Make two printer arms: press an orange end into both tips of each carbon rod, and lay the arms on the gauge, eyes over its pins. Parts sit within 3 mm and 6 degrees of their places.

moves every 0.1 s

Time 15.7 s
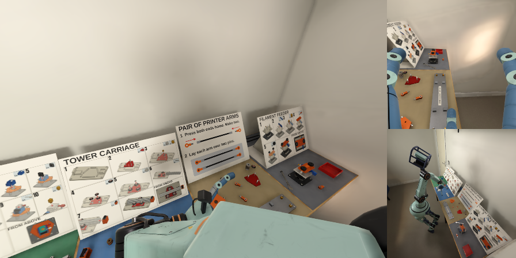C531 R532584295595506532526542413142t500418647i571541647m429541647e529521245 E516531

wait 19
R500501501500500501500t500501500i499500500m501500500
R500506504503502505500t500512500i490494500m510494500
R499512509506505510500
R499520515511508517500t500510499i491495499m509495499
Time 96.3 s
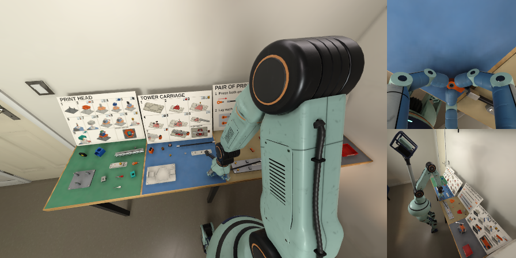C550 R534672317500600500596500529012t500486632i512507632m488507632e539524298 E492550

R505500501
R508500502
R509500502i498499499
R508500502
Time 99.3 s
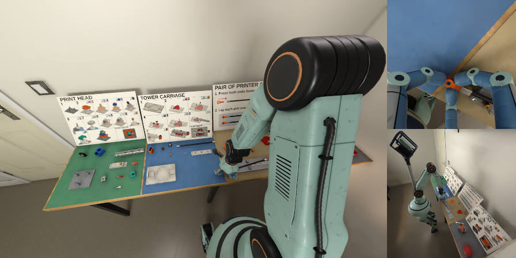C550 R544672319500600500596500528013t500484633i512506633m488507632e546524299 E492550

R493500499m501499499
Rm502498499
hold
hold
Rm501499499
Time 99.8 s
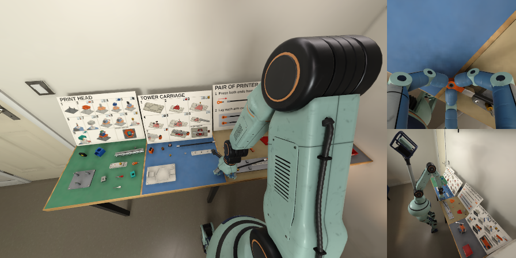C550 R542672318500600500596500528011t500486632i512507632m488506632e545524298 E492550

Rt500501500
Rt500499500i501501500m499501500
Rt500496500i503502500m497502500
Rt500495500i505503500m495503500
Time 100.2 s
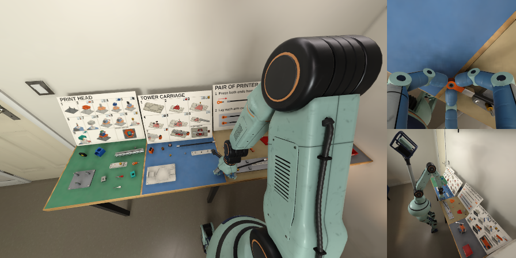C550 R542672318500600500596500528014t500485632i513507632m487507632e545524298 E492550

hold
hold
Rt500499501m498501501
Rt500499501
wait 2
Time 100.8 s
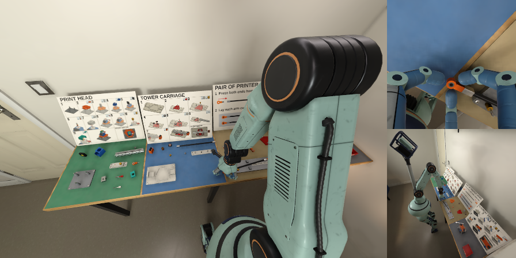C550 R542672318500600500596500528024t500480633i517510633m483510632e545524298 E492550

R500493500
R503484501500497500500
R520477505500481500500
R539475510500463500500
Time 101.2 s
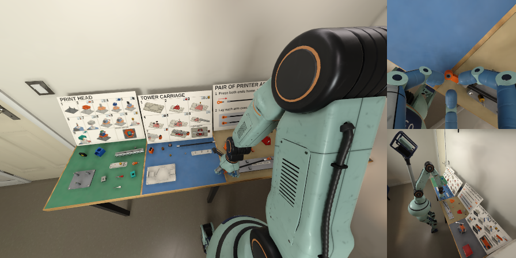C550 R544667319500600500594500533024t500480633i517510633m482510632e547520293 E492550

R551480514500454500500
R555488515500452499500
R557493516500450499500
R557497515500451499500
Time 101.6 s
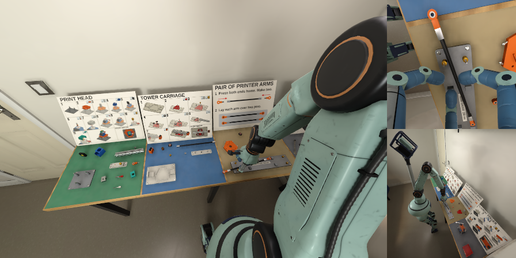C550 R565660325499600500553500585024t500480633i517510633m482510632e559518289 E492550

R558502515500451498500
R556507515500453498500
R541513511500464499500
R525516507500477499500
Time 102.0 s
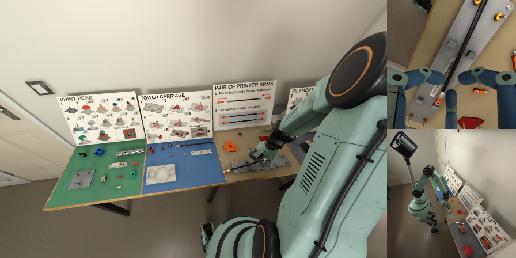C550 R590662331499600500481500598024t500480633i518510633m482510632e570523294 E492550

R511511503500489499500
hold
R500501500
hold
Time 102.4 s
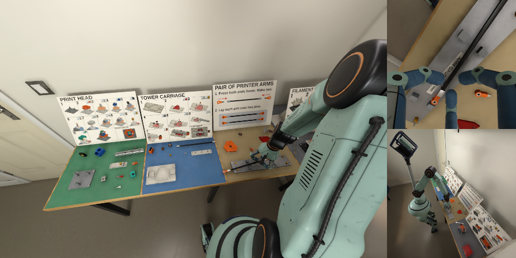C550 R593665332499600500472500596024t500480633i518510633m482510632e572525297 E492550

R500502500
R498508504
R497514507
R498515505
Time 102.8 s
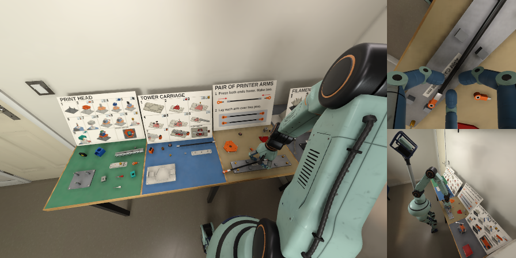C550 R593667333500600500472500596024t500480633i518510633m482510632e573527300 E492550

R500513502
R500509500
R500506500
hold
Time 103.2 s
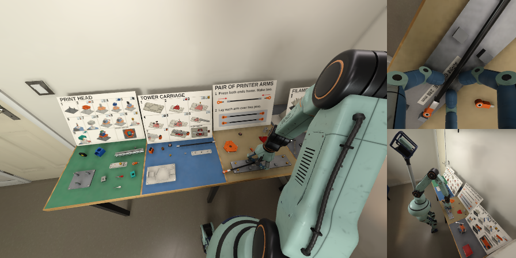C550 R592672334500600500472500596024t500480633i517510633m482510632e574530302 E492550

Rt500499500
hold
Rm500501501
Rt500504501i496498501m504498501
hold
Rt500504500i496498500m504498500
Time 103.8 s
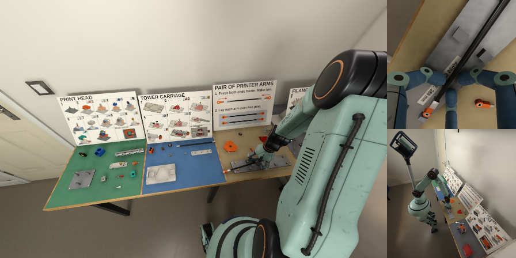C550 R592672334500600500472500596018t500483632i515508633m485508633e574530302 E492550

Rt500504500i496498500m504498500
Rt500504500i496498500m504498500
Ri496498500m504498500
Rt500498500i496498500m504498500
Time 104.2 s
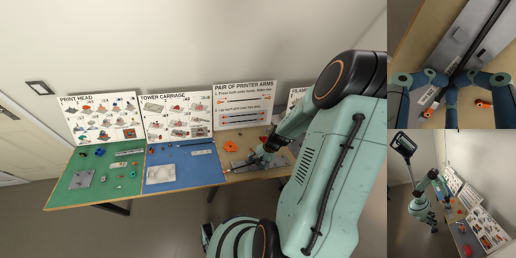C550 R592672334500600500472500596011t500486632i511507632m489507632e574530302 E492550

Ri496497500m504497500
Ri496497500m504497500
Ri496497500m504497500
Ri496497500m504497500
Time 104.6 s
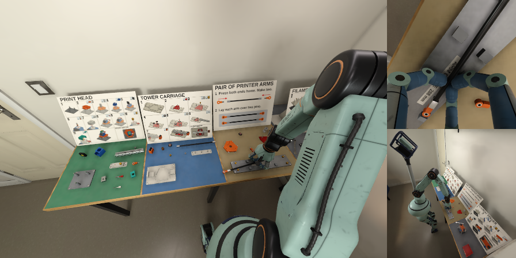C550 R592672334500600500472500596006t500484632i507504633m493504633e574530302 E492550

Rt500504498i495497496m505497496
Rt500513492i485492486m515491486
Rt500520485i477487474m523487474
Rt500520484i475487471m525486471
Rt500520485i476486473m524486473
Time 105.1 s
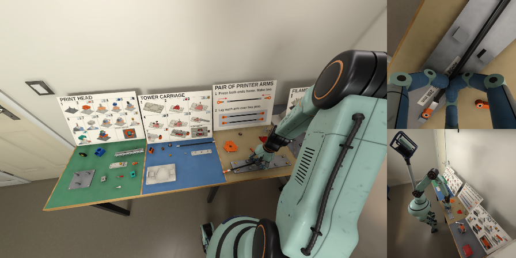C550 R592672334500600500472500596001t500487631i505503631m495503631e574530302 E492550

Rt500519486
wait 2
R499493500
R497484500
R485471500502501499500
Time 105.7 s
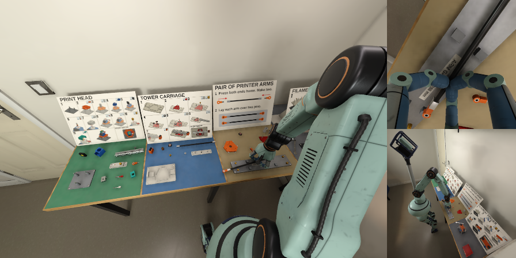C550 R591668334500600500472500596001t500487631i505503631m495504631e572528300 E492550

R471465501505502498500
R454472502508503499500
R442485503509504500500
R438495504507504501500
